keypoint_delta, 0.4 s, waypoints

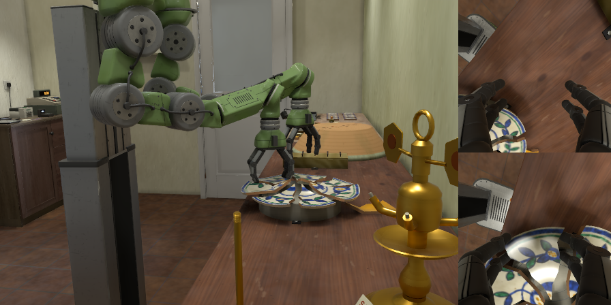R 117 329 1272, 0 100 -2, 98 1 20, 77, tips 19 -45 147, 18 48 146, -18 50 147, -18 -50 146. L 231 284 1421, 0 100 0, 84 0 54, 98, tips 19 57 147, 18 -57 147, -18 -56 147, -18 57 146. Base. Camera 392, -1 19 98, 100 3 0

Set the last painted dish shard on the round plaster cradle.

R500502501514501505486499499t500509499i501483499m501482499r501520499 L501500502495501496503500500t500501500i500500500m500501500r500501500 B500501500
